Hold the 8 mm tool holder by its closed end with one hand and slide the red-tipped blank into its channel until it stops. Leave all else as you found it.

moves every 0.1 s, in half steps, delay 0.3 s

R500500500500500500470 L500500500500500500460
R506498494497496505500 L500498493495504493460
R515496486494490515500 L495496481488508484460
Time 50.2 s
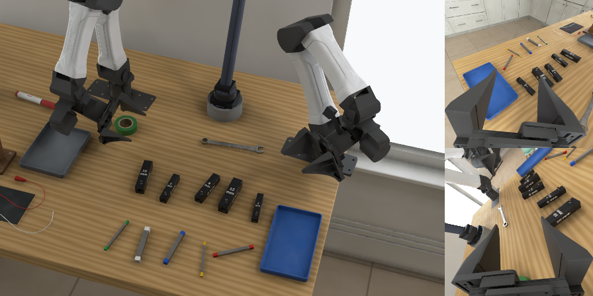C546 R456837590590532470457551425075 L550821550422535448450514585075

R526494478490482525500 L492496470482514476481
R537494473488474532500 L487496458475520467500
R538500471493470535500 L490498450468524463500
R538512478503468534500 L491500448465526461500
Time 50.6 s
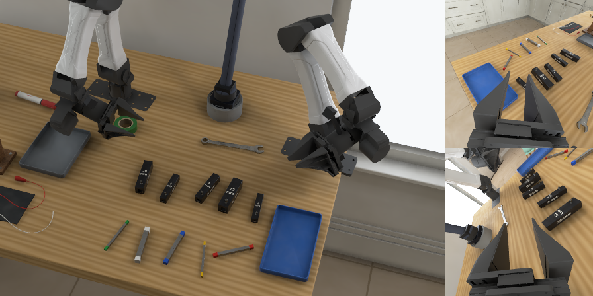C546 R458837590591533474459551424045 L549821550420536451454516587030

R537520484507468536500 L493504452461528459500
R536522490504464537500 L493506457459530458500
R533524491501464538500 L492508461456532456500
R529522494501464538500 L490508464455534458500
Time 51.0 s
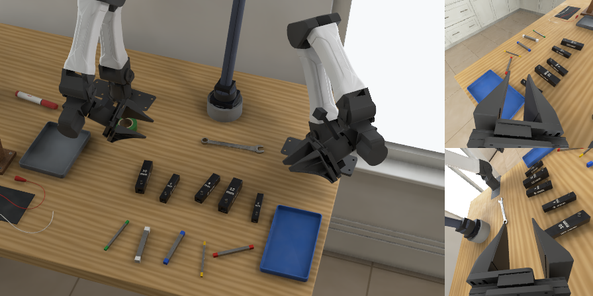C546 R465836587588545487466542416045 L545821545419541458469532590030

R528522495501464538500 L489512471458536460500
R525520496501462538500 L487512479462536462500
R523520500500462537500 L488512481464536463500
R522520501499462538500 L489512482463536465500
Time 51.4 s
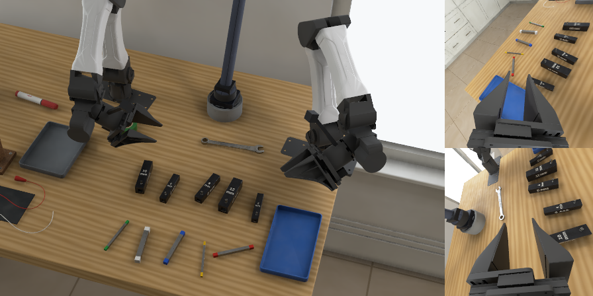C546 R470837585581558500475535410045 L543821541419547464489549587030

R520520505496460539500 L490512481463538465500
R519520504496460539500 L493514480464538466500
R515520502496460539500 L493514480463540467500
R513520501494460538500 L491516483463540467500
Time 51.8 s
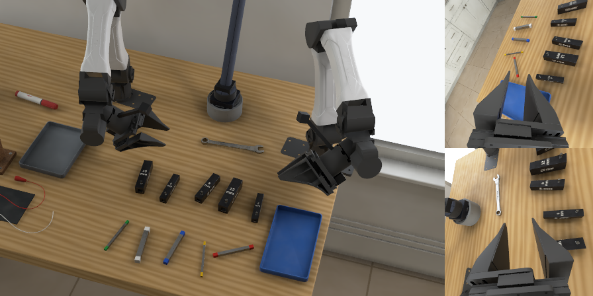C546 R474838584571570510485529405045 L541822539420552470511562578030

R512518503494460538500 L492518486465540468500
R510518503491460539500 L493518489465540468500
R510518503491460539500 L495518488467540469500
R509518501491460539500 L495518488467542469500
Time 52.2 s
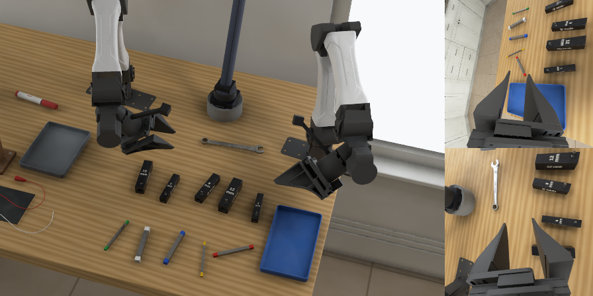C546 R478839582557580517498523403045 L539823536422557474532571563030

R507518500490460538500 L495518488467542469500
R506518497489460540500 L495518488467542469500
R506516497487460539500 L497518489466542471500
R506516497487460539500 L498518487468542472500
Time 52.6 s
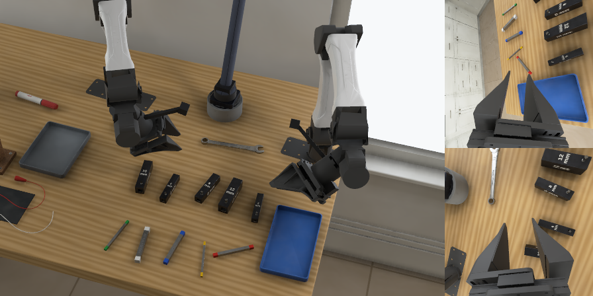C546 R481840582541589520512517402045 L537825534425562478550575544030

R505518496487460539500 L498518487468542472500
R506518494487460539500 L498518487468544472500
R506518494484462539500 L498518487467544474500
R507518492483462538500 L500518488467544474500
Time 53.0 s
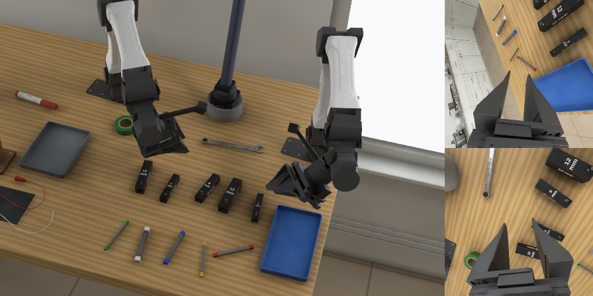C546 R484841580524595518526511404045 L536826532428567482564574521030

R507516492483462538500 L501520487467544474500
R506514490481462537500 L501520487467544474500
R508514482477462535500 L499518486467546474500
R513514470473464535500 L498518483466546476500
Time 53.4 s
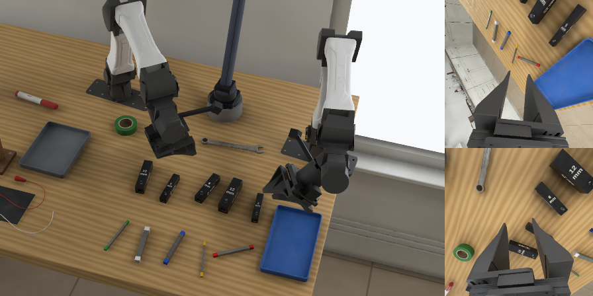C546 R488842579508599512540508409045 L534828530431571484572569496030

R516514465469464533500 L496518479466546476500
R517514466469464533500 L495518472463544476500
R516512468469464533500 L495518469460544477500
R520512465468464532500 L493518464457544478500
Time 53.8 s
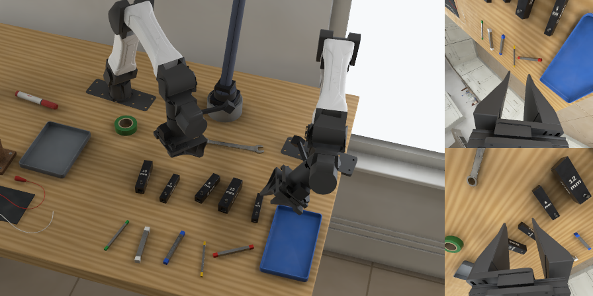C546 R491843577494600500553504415045 L533830528435575486575560471030

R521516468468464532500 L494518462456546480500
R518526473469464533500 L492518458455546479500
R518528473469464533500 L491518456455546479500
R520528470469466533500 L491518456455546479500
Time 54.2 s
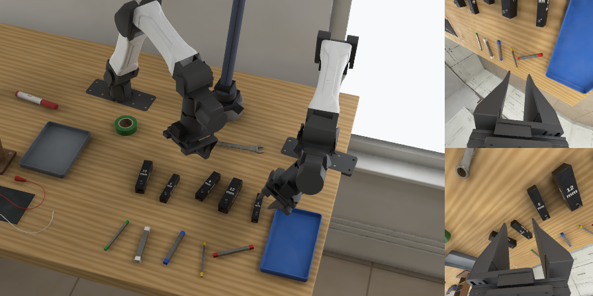C546 R493844576481597487565502424045 L531832527439578487571548449030

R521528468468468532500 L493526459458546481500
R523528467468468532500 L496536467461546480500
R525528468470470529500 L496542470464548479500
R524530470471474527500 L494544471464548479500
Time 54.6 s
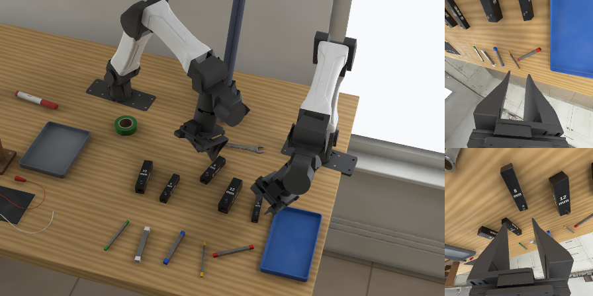C546 R497845574473592471576502435045 L530835524442581487562533429030

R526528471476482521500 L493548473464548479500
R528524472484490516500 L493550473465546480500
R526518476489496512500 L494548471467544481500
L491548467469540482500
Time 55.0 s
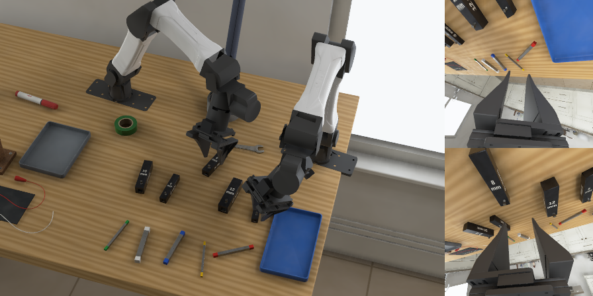C546 R501846571469584456583501444045 L528838522445582486547517413030

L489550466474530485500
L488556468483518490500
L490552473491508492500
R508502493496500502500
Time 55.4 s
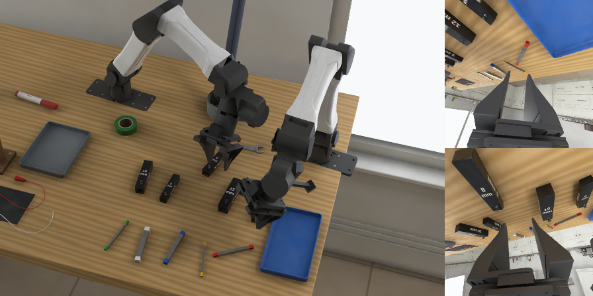C546 R503849569467582453584502445045 L527842519448584485531503405030

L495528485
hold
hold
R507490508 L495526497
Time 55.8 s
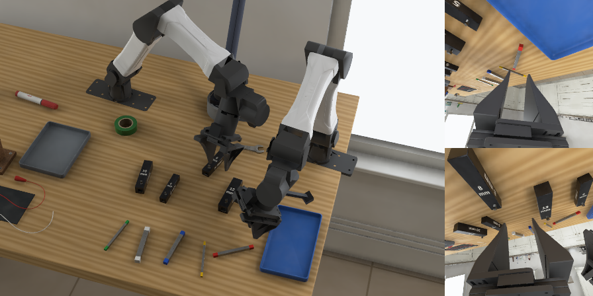C546 R503848569467581452583502445045 L526847517449584485529500404030

R504472530496500500500 L489542498502500497500
R504464558 L476560502503502499500
R504464585495502501500 L463580509505506503500
R498470600 L461586508
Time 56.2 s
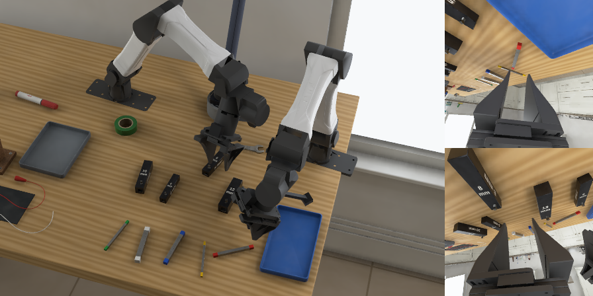C546 R504848569467581452584502445045 L525847516448584484528499404030

R494482598 L471584502500502500500
R492498578495508501500 L478570494
R495506553492508498500 L485554489
R498504531 L489538487
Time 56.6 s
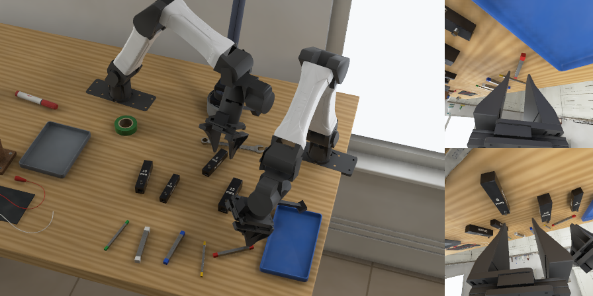C546 R506846581468581451585502447045 L521858518448585488525502403030

L493528489
L493522492496498500500
hold
hold
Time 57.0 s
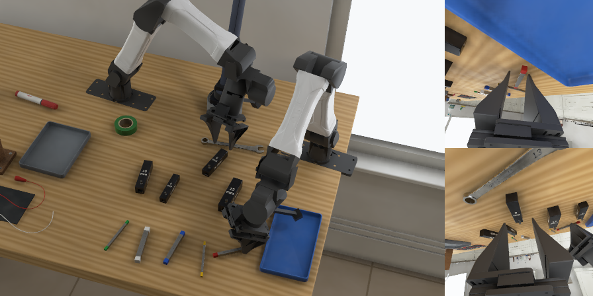C546 R506850589466581452584503446045 L520862517448584487526501403030

R497506498495502497500
R491542495504500500500
R485566494508500502500
R485578489
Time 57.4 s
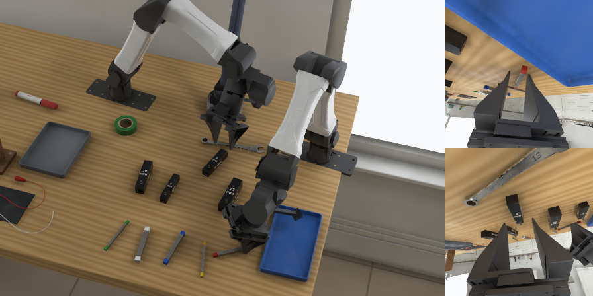C546 R506850589466581452583502445045 L520862517448584487526501404030

R490576490507500500500
R494572490
R499558495
R500544496
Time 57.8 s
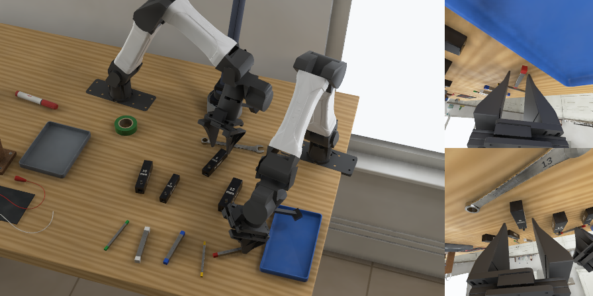C546 R504856588464581454583504444045 L520862517448584487526501404030

R501532498
hold
R497526501506500501460 L495522493496500500470
R495526501506500501460
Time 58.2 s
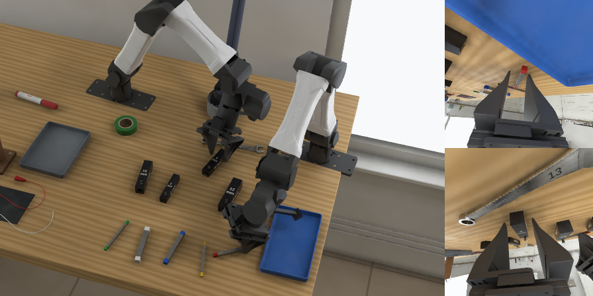C546 R504861587465581454583504444045 L520862517448584487526501404030

R494526503506500501460
hold
hold
R495524504506498501476
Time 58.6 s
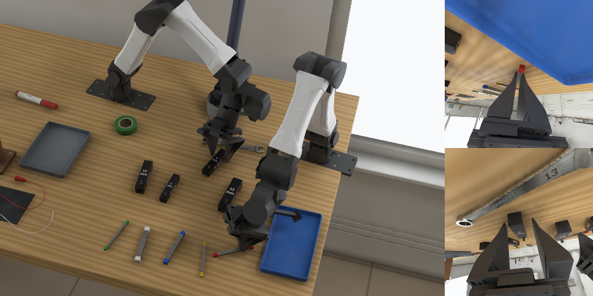C546 R504861587466581453583503444045 L520862516447584485526500404007

hold
R495496497503498499500 L498498499498500499500
R495454488499498497500 L500460496496502500500
R489422475496490495500 L502428497495506501500
R479400460492478493500 L504402498494512503500
R474388446490464494500 L502384497490522506500
R473388438486454492500 L501384503486530508500
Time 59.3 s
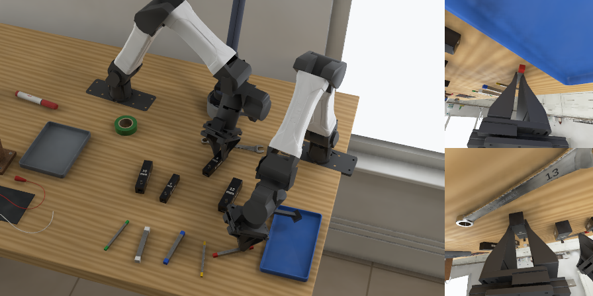C546 R504861587466581453583503444021 L520862516447584485526500404007

R473406438487446495500 L505402512489538507500
R473434443488440500500 L512424523493542505500
R475452447491438504500 L512438528495544501500
R482456443492436502500 L510442527492544502500
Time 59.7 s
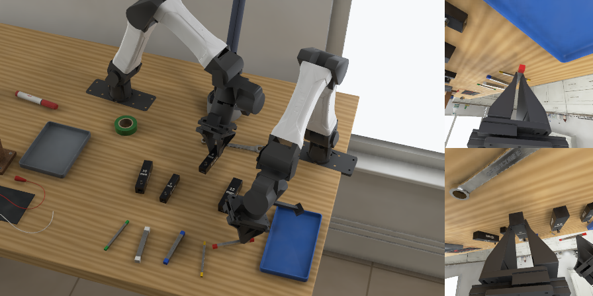C546 R500850581473582449589501454021 L520849515446583485519495402007

R488452440489434498500 L507442525491546504500
R491448435486434496500 L504440521488546505500
R492446433484434495500 L499452522490546506500
R493448436484434495500 L492470526495548504500
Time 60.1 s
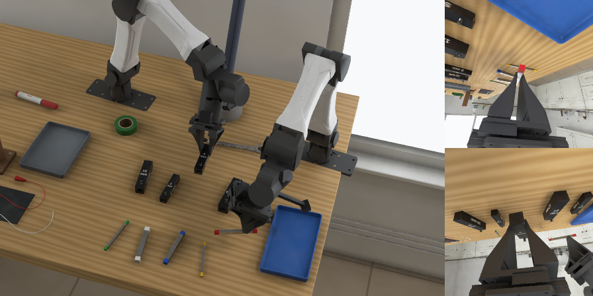C546 R494847576482582445597506477021 L522844518445583494502493400007

R492450438482432494500 L487480530496548502500
R493450440481432496500 L486480529496548502500
R496454435481432496500 L484482528495546504500
R502460428483432497500 L482486527495544504500
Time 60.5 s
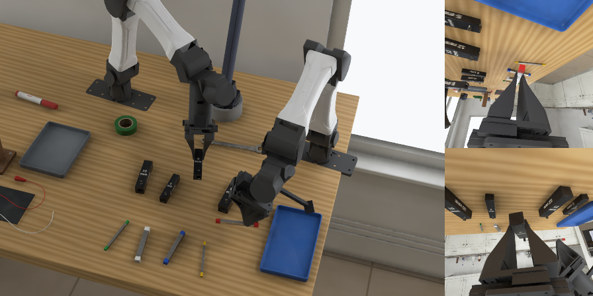C546 R490845570495582443600507502021 L522840520445583501483490402007

R504464424484432495500 L477490528498540503500
R501466429486430496500 L472492528498536503500
R499468433488430497500 L473492523496526502500
R501468434488430497500 L474492517492514502500
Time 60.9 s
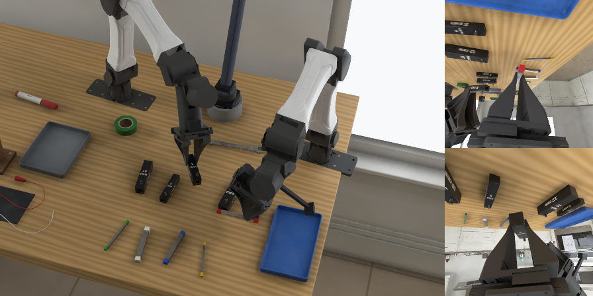C546 R486844564509583444595509528021 L521838523446584508465487407007

R505468431488430497500 L479492513492506502500
R505470431488430497500
R504472437488430497500 L492492502492500502500
R502476444489432498500
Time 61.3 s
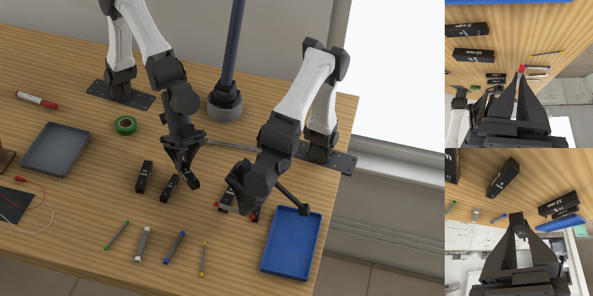C546 R482844559522584450584510553021 L519838526447584513455485412007

R506480450492436498500
R508484454492440498500
R521486459492448498500
R535488463493458496500
